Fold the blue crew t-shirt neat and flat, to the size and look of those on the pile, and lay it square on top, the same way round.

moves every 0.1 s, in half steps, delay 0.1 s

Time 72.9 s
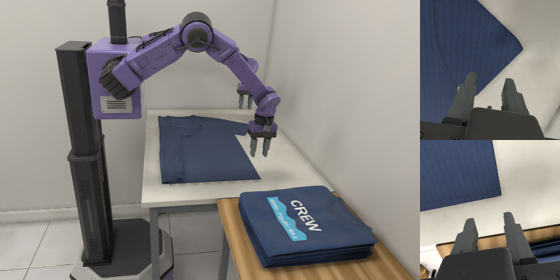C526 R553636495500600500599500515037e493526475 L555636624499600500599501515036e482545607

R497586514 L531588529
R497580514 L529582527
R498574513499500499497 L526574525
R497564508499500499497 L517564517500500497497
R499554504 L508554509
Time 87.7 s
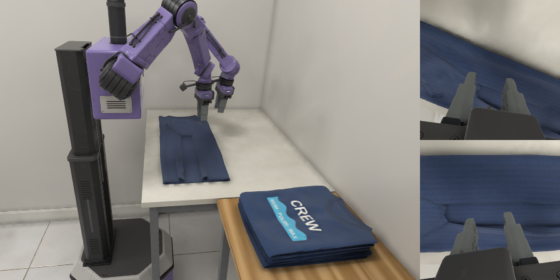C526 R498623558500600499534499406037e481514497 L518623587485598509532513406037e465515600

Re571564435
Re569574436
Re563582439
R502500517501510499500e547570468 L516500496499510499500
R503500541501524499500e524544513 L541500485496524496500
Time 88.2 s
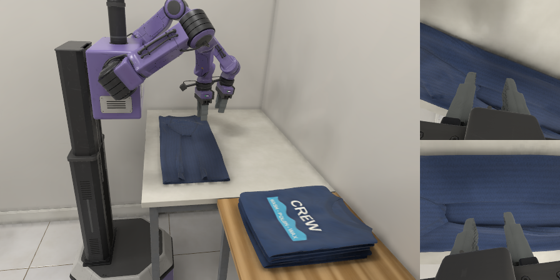C526 R498623558500600499534499406037e495528485 L519623587485598509532513406037e465515600

R503500564500536500500e503518552 L564500477492536494500
R501502574500542500500e493506571 L574504476490540493500
R501506576500542500500 L577506476490540493500
R501506574500542500500 L574506476492540491500
R502506568500540500500 L571508473492540491500
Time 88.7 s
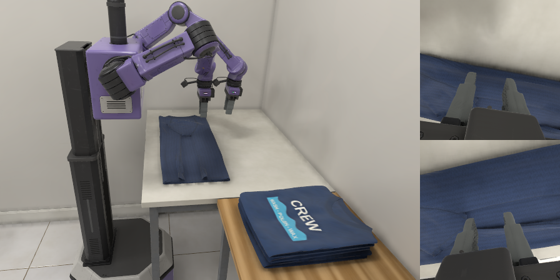C526 R499624571500600499509499400037e494531498 L532624583491599506508507401037e472523601

R502506565501540499500e489518561 L568508473492538491500
R502508565501538499500e492524555 L566510476493536493500
R502510565503536500500 L566510476493536493500
R502512562501534501500 L564512477493536493500
R502512559500534500500 L564512477493534493500
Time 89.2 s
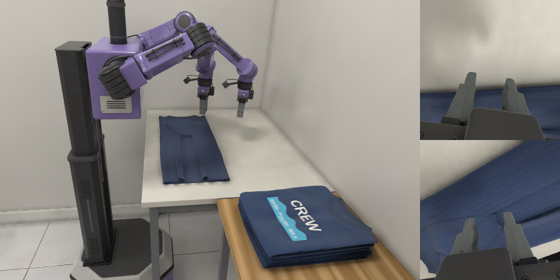C526 R500626584500600500481499402037e491535510 L546625577497600503481502402037e478533601

R501508547501528499500 L548510481494528494500
R499504531 L530506488
hold
hold
R500500497500500500500
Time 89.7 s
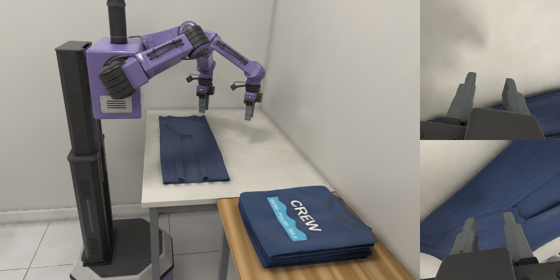C526 R500627592500600500467500406037e489537516 L553627575500600500467500406037e481540600

hold
B500500499
R500500500 B497500491
B492500476
L499498496 B486501458
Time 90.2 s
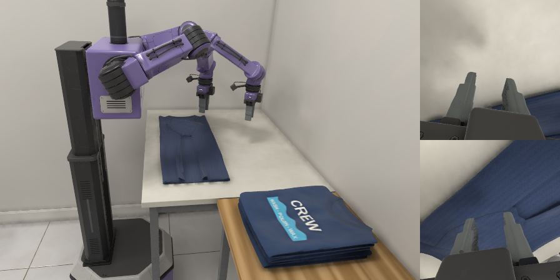C526 R500627591500600500465500406037e487537514 L554627573500600500465500406037e481539598

R497498494 B481501443
L497496491 B478501433
R499498496 B476502428
L499500499 B475502426
B476502429
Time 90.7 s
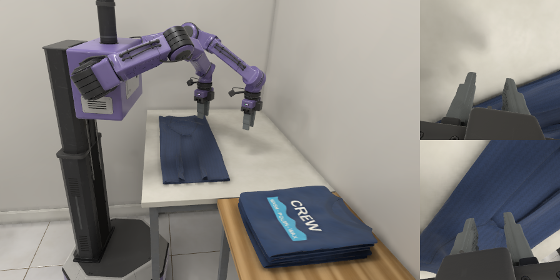C526 R498627567500600500446500416037e468537495 L547627538500600500446500416037e481540578

B478501437
B482501446
B486501459
L504500504 B492500475
R503502503 L504502504 B497500493
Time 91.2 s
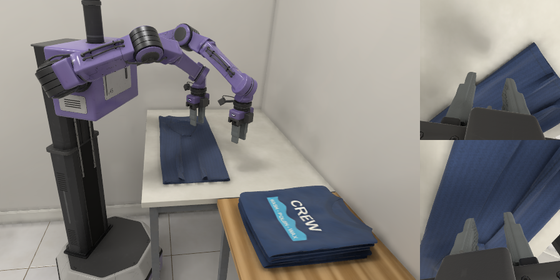C526 R492627548500600500431500428037e451537484 L534627510500600500431500428037e478540563

L504502507 B500500507
L503502506499500501500 B500500518
R500500503 B500500529
B500500540
R499498504 L497498503 B500500550
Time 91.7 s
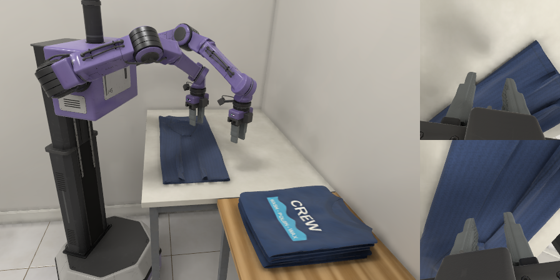C526 R492627554500600500434500425037e455537489 L536627518500600500434500425037e477539571

L500500503 B500500558
L501500504 B500500566
B500500572
R497500503 B500500578
B500500582
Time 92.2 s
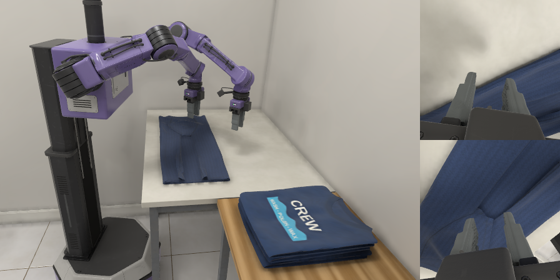C526 R486627578500600500453500412037e465537507 L537627553500600500453500412037e467539592

L499500501 B500500585
B500500586
B500500585
B500500583
L499498499 B500500580
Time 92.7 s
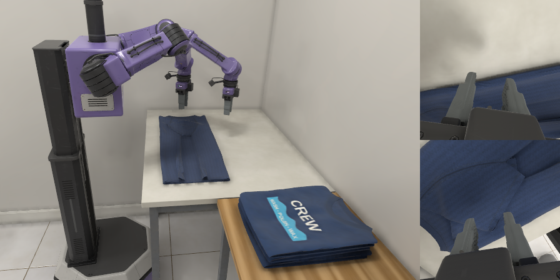C526 R470627607500600500481500402037e471537533 L526627598500600500481500402037e448539614

B500500575
B500500569
B500500561
R501500499 B500500553
B500500544
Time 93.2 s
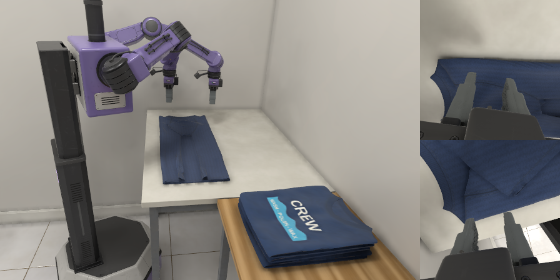C526 R451627626500600500506500400037e470537553 L507627631500600499506499400037e429539627

R503500497 L501500496 B500500534
B500500523
B500500512
R503500497 L504500496
hold
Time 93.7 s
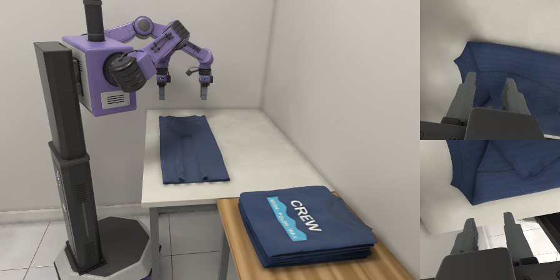C526 R443627632500600500515500401037e469537560 L498627642500600499515499401037e422539630

hold
hold
hold
R499530504500500500503 L501530507500500500503
R497562508500500500504e498544518 L501562513
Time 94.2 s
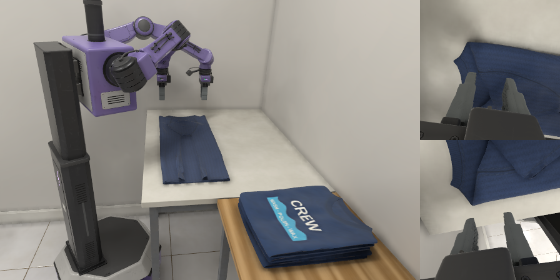C526 R443627631500600500515500401037e469537560 L499627641500600500515500401038e422540630

R496594513e505578526 L502594520
R497606517e511600526 L505606526
R497606517500498500500e510602519 L505606526501498499500
R497598514e505600514 L504600521
R497582508e504586507 L501582513
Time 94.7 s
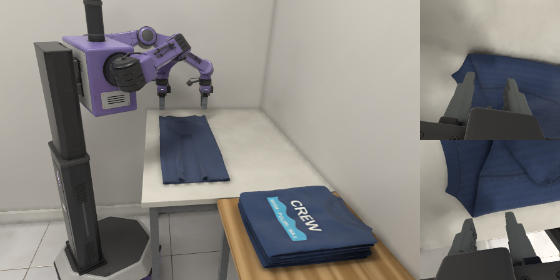C526 R443646634500600499515499401041e470556565 L500646646500600499515500401040e426556631

R497566503e506572503 L500566506
R499550501e501552499 L500548500
R500536500 L500536500
R500520500 L500520500
R500510500 L500510500
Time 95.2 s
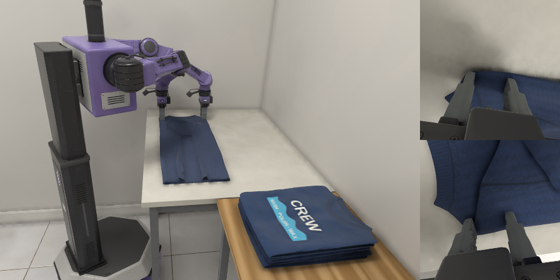C526 R442658635500600499516500401041e470566565 L500658647500600500515500401040e427565630

hold
hold
hold
R500504497500500500494 L500504497500500500494
R500504494500500500490 L500504497500500500490
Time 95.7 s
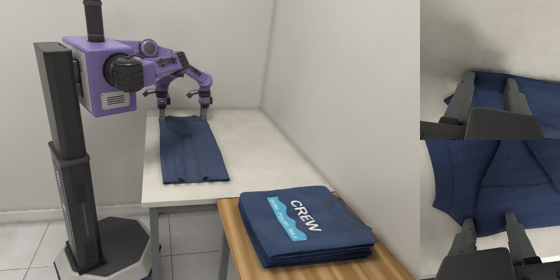C526 R442659635500600500516500401039e470567565 L500659647500600500515500401040e427565630

L500504494
R502504493500500500492 L500504494499500501493
L500504494
R502502493500500500496 L500504494499500501494
R502504493 L502504493
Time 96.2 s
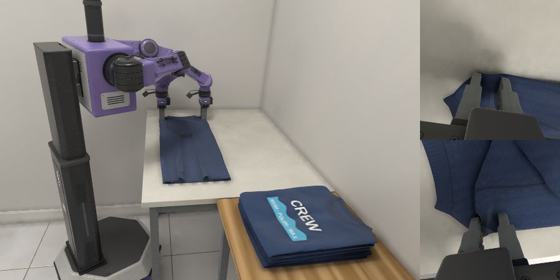C526 R442659634500600500516500401021e471566565 L500658646501600500516500401020e427565630

R502504493500500500493 L502504493501500501494
R502504493 L500504492
R502504493500500500495 L500504492500500500495
R502504493 L500504492
R502502493500500500497 L502504493500500500495
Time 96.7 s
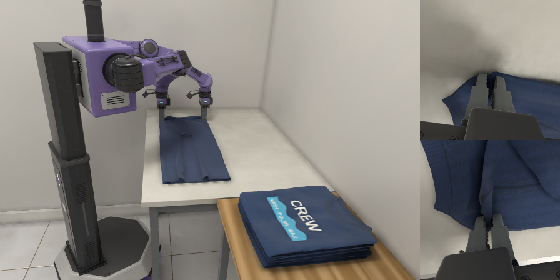C526 R443659633500600500516500401010e472565564 L500658644500600500516500401011e427564629

R502502493 L502504493499500501495
R502502493 L500504492
R502504493 L500504492
R502504493 L500504492
hold
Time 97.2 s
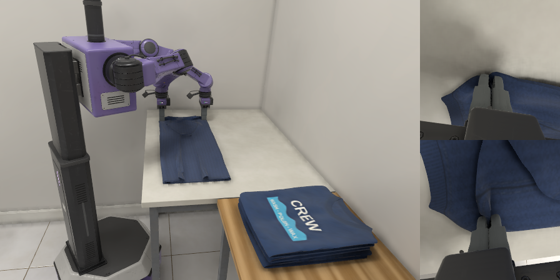C526 R443659631500600500516500401005e473564563 L500658643500600500516500401006e428564629

hold
hold
hold
R501494496 L499496496
R502484493 L499486493
R502472487 L502472487500500500490
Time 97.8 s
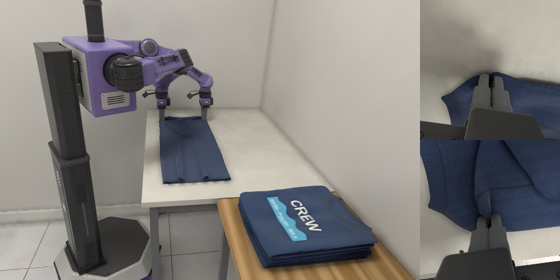C526 R443658631500600500516500401005e473563563 L500658642500600500516500401006e428563629

R503460480e522470485 L503458480
R505448470e530460477 L505448468
R506438461 L506438458
R508432448 L508432448
R508428439 L510428438
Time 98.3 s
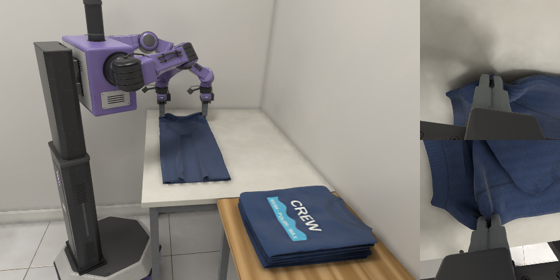C526 R444647624500600501516501401005e479554558 L502647636500600500516500401004e428553626

R510424432e539434448 L510424429
R511422425 L510422424
R513420421 L511422420e496456476
R514420417 L512420417e496462479
R512420417 L513420415e495470483
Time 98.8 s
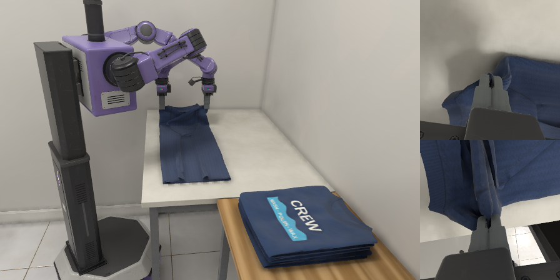C526 R447631609500600501516501401005e487539546 L504631620500600500516500401004e427542621

R512420417 L513420415e498476483
R512424417 L513424415e500482480
R511426420 L513426418e502488479
R511432425 L511432422e503492477
R511436431 L511436431e503494475
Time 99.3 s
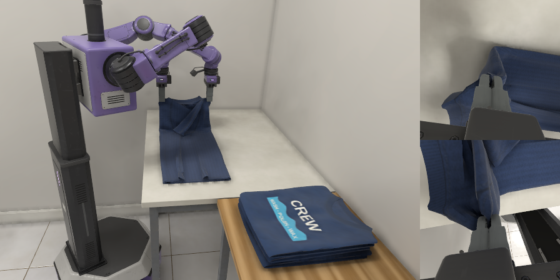C526 R449616593500600501516501401005e492528528 L507616603500600500516500401004e427538616

R510446441 L510446441e505498476
R508456451 L508456451e506502480
R505472468 L505474468e504504490
L502488484
hold
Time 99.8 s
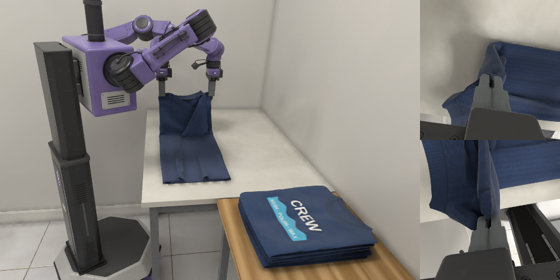C526 R451607583500600501516501401005e493523517 L508607594500600500516500401004e427538613

hold
hold
hold
hold
hold
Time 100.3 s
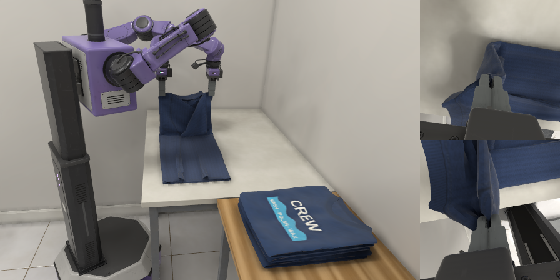C526 R451607583500600500516500401005e493523517 L508607594500600500516500401004e427538613

hold
hold
hold
hold
hold
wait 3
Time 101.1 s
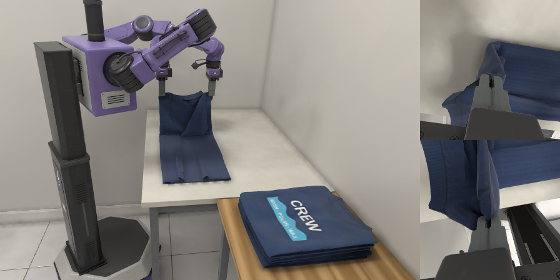C526 R451607583500600500516500401005e493523517 L508607594500600500516500401004e427538613

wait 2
R499500501 L499500501
L499500504 B500500498
R497500503 L497498506 B500500496
R497500503500498500500 L497498506 B500500493
R497500503 L497498506500498500500 B500500491
R497500503 L497500508 B500500490
R496500507500496500500 L496500513500496500500 B500500489
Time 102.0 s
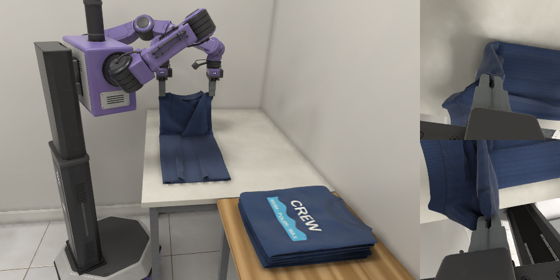C526 R451607582500600500514500401005e492523515 L509607592500600500514500401004e429537613

R493498510 L493500518500496500500 B500500487
R493498513500494500500 L490500521500496500500 B500500485
R491498514500494500500 L488500525501494501500 B500500484
R490500515500494500500 L488498528500494500500 B500500483
R488500517500494500500 L487498529500492500500 B500500482
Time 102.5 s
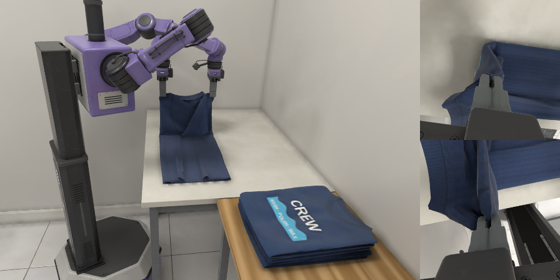C526 R452607581500600500513500401005e490523513 L510607590500600500513500401004e431535614

R488500517500492500500 L485498534500492500500 B500500480
R487500518500492500500e500510520 L482500536501492501500 B500500479
R487500521500490500500 L482500539501492501500 B500500478
R485500522501490501500 L482500542500490500500 B500500477
R484500524501490501500 L482500545500490500500 B500500476
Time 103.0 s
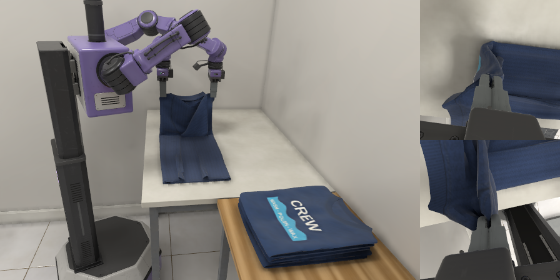C526 R452607580500600500511500401005e487525510 L510607588500600500511500401004e434532616

R483500525500490500500 L481498546500490500500 B500500476
R483500525500488500500 L481498549500490500500 B500500475
R482498528500488500500 L479500551500488500500 B500500475
R482500528500488500500 L478500552500488500500e481484541 B500500474
R484500529500488500500 L478500552501488501500 B500500474
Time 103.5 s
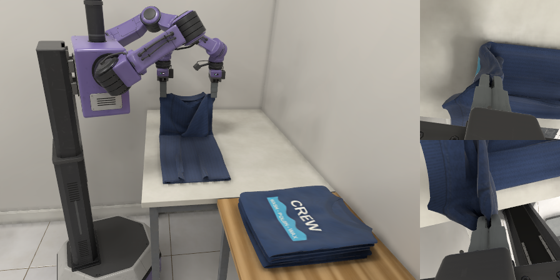C526 R453607580500600500510500401005e483525507 L511607587500600500510500401004e437527618

R482500528500488500500e498510532 L478500552500488500500 B500500473
R481500529500488500500 L478498555500488500500 B500500474
R481500529500488500500 L478498555500488500500 B500500474
R481500529500488500500 L478500555500488500500 B500500474
R481500529500488500500 L476500556501488501500 B500500474
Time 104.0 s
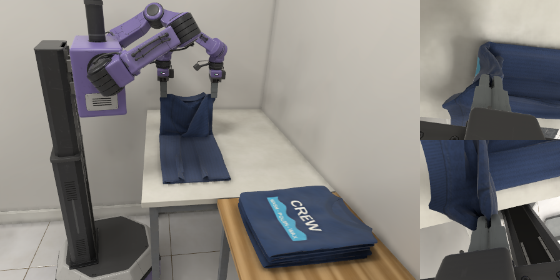C526 R453607580500600500510500400005e479526504 L511607587500600500510500400004e440524621

R481500529501488501500 L478500555501488501500 B500500475
R482498528501486501500e497510528 L478500555501488501500 B500500476
R482498528500488500500e497512528 L479498553500486500500 B500500477
R482498528500488500500 L478500552500488500500 B500500477
R482500528501488499500 L479498551500488500500e477490539 B500500478
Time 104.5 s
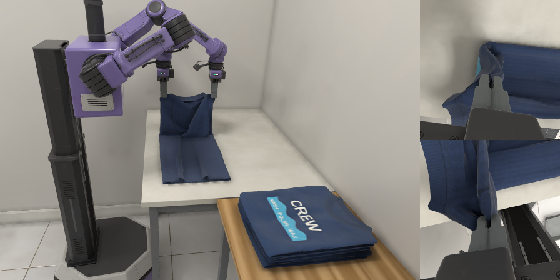C526 R453607580500600500510500401005e475528503 L511607587500600500510500401004e442520623

R484500527501488499500 L481498549500490500500 B500500479
R483500525500490500500 L482500548500490500500 B500500480
R485500525500490500500 L482500545500490500500 B500500481
R484500524500490500500 L481500543500490500500 B500500483
R485500522500490500500 L484498541500490500500 B500500485
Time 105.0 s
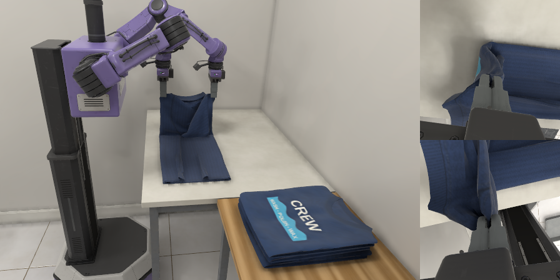C526 R452607580500600500511500401005e471529502 L510607588500600500511500401004e443518626

R485500520500492500500 L484500538501490501500 B500500486
R487500518500492500500 L484500535501492501500 B500500487
R490500515500494500500e500510514 L487500532501492501500 B500500488
R491500514500494500500 L488498528500494500500 B500500490
R491500514500494500500 L490500524500494500500 B500500492
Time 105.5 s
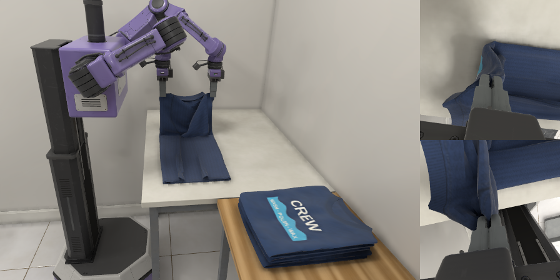C526 R452607581500600500512500401005e469530502 L510607590500600500513500401004e444516627

R493498513500494500500 L491500522 B500500494
R493498513 L491500520500496500500 B500500496
R494500508501496501500 L491498517500496500500
R496500507 L493500513 B500500499
R496500504 L496500510
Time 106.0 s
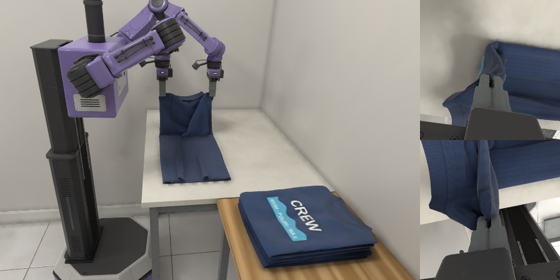C526 R451607583500600500514500401005e468531503 L509607592500600500514500401004e443516629

R497500503500498500500
R497500503 L499500504500498500500
hold
hold
hold
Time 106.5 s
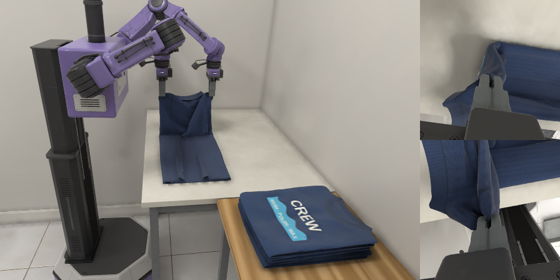C526 R451607583500600500515500401005e468531504 L508607593500600500515500401004e442515630

hold
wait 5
R502490487 L502490487
R505480476 L505480476
R506466461 L508464459500502500500
R508456448 L507454446
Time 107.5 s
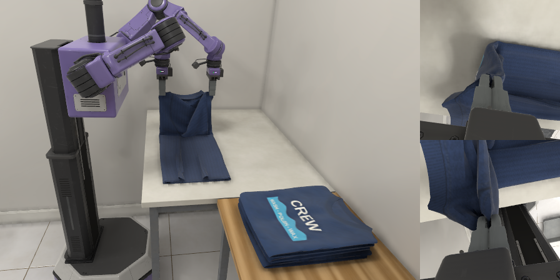C526 R451605580500600500515500401005e468529500 L509605591500600500515500401004e442515628

R510448438e501472432 L510446435
R510444432e500474425 L508446431
R508448431e499478424 L510450429
R510458432e496482426 L510458429
R510470435e496488432 L510470432
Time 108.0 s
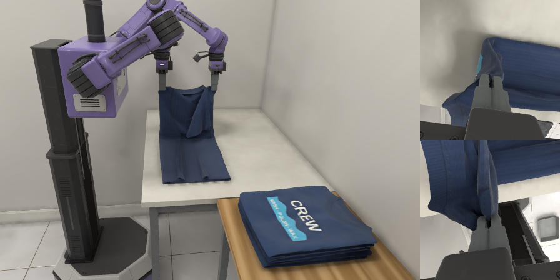C526 R453594567500600501515501401005e468524485 L511594577500600500515500401004e443512619

R510484438e497494436 L508484437
R510508438e503506439 L508508437
R508532437e507516441 L510532435
R508554431e511528439 L513556430
R510568427e511536437 L511570425
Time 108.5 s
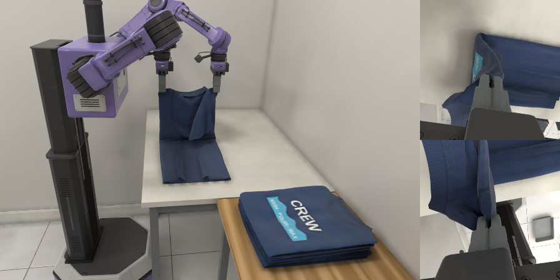C526 R455597554500600500515500401005e468525472 L513597563500600500515500401004e448515609

R511574425e511540434 L511574422
R510572427e507540438 L511572425
R510564435e504538443 L508564434
R507554444e501534452 L507554444
R505542459 L505542456
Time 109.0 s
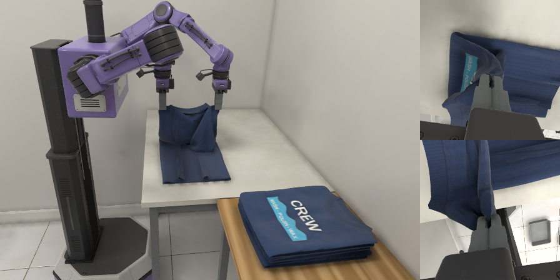C526 R457611539500600500515500401005e470533459 L515611548500600500514500401004e455523597

R503532469 L505530468
R502518482 L502520482
hold
L500502500
hold
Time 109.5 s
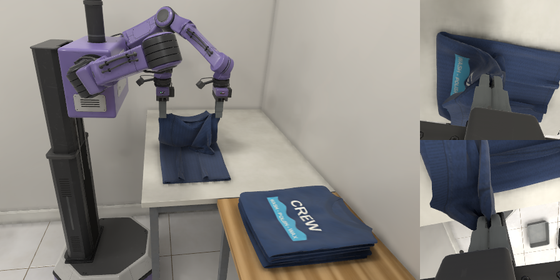C526 R458615535500600500515500401005e470536456 L516615544500600500515500401004e457526594

hold
hold
R500500500
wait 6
B500500499
R500500503 L500500503 B500500497
L500500506500498500500 B500500495
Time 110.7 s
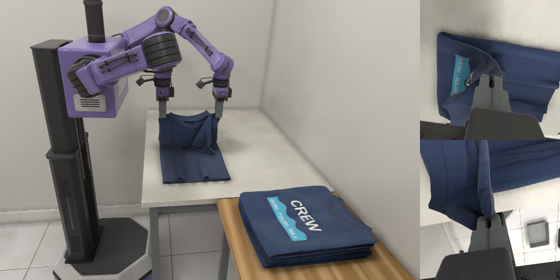C526 R458615535500600500515500401005e470536456 L516615544500600500514500401004e457526594

R501500504 L500500506 B500500493
R501500504500498500500 L500500508 B500500491
R500500506 L498500510500498500500 B500500490
R500500508500496500500 L498498516500496500500 B500500489
R500500511500496500500 L500498520 B500500487
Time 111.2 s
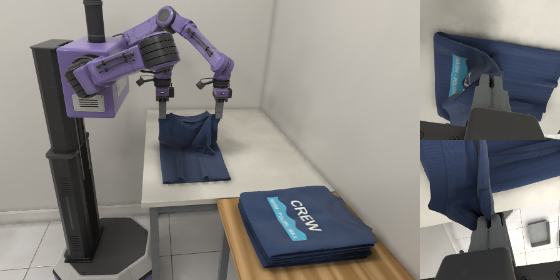C526 R458615534500600500513500401005e467536454 L516615542500600500513500401004e458526593

R500498514500494500500 L500498523500494500500 B500500485
R500498514500494500500 L500500525500494500500 B500500484
R501500516500492500500 L498500530501494501500 B500500483
R501500518501492499500 L499500534501494501500 B500500482
R501500521501492499500e510508519 L499500537500492500500 B500500480
